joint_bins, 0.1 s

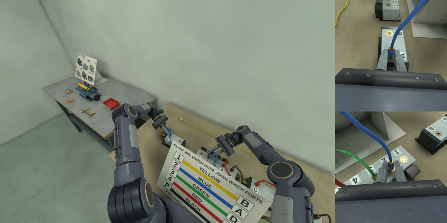R joints -5 87 20 37 2 92 52, 509 67 89, -62 48 -61, 57 82 6, 16. L joints 47 66 19 51 9 90 49, 501 369 82, -7 -83 -55, -100 8 0, 15. Torso joints 595. Base. Camera 41 50 795, 60 43 -68, 58 -81 0

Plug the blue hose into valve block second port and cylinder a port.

128 130 128 126 128 128 127 0 128 130 128 126 128 128 127 0 128 128 128 128
